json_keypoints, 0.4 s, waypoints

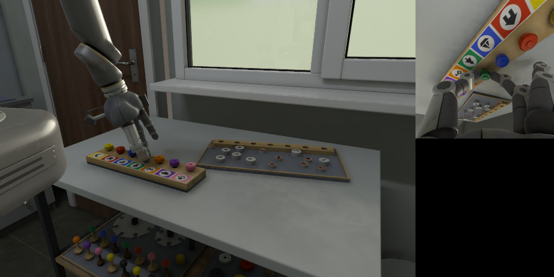R 522 17 50, 17 -24 -96, 90 44 5, 21, tips 0 -22 175, 30 108 170, 0 22 178, -30 101 174. Base. Camera -116 -360 351, 90 27 -35, 28 -96 -2
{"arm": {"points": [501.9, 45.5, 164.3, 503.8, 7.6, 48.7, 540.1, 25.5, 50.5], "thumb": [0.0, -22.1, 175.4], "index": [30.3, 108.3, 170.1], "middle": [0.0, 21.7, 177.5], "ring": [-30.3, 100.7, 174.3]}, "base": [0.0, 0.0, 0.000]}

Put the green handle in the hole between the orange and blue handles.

{"arm": {"points": [501.9, 45.5, 163.2, 501.6, 6.5, 47.4, 542.5, 26.8, 49.5], "thumb": [0.0, -25.4, 175.4], "index": [30.3, 108.5, 170.2], "middle": [0.0, 24.8, 177.2], "ring": [-30.3, 100.6, 174.3]}, "base": [-0.1, 0.0, 0.000]}
